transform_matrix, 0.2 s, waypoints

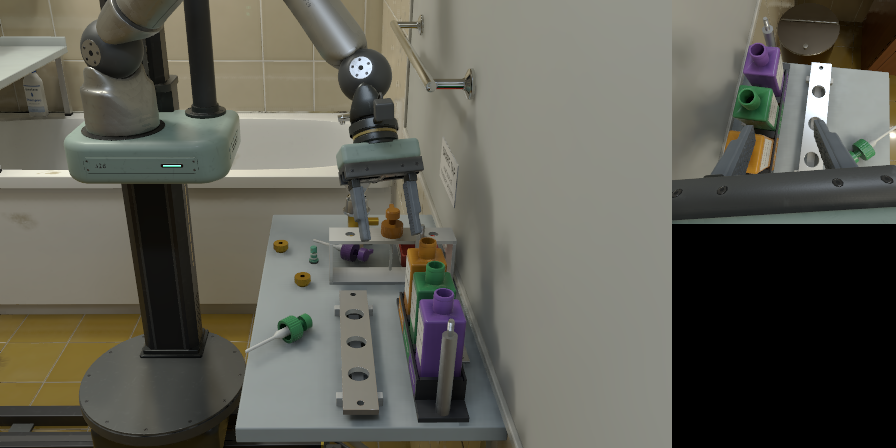R 529 504 178, 56 15 -81, 22 -98 -2, 62. Camera 1324 417 572, -90 1 -44, 1 100 0
matrix: 0.798 0.221 0.561 0.529 0.167 -0.975 0.146 0.504 0.580 -0.023 -0.814 0.178; gripper: 0.062

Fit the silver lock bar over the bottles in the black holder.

matrix: 0.810 0.109 0.576 0.549 0.068 -0.993 0.092 0.473 0.582 -0.035 -0.812 0.157
